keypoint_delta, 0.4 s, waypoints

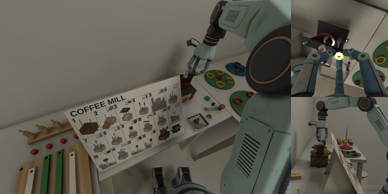R 260 382 469, -11 99 -5, 98 12 18, 18, tips 0 -18 147, 15 8 145, -15 8 146. Camera 557, 0 79 61, 100 0 0

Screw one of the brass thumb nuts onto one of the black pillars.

R499500499519503520480496477t500513494i483495492m514489492
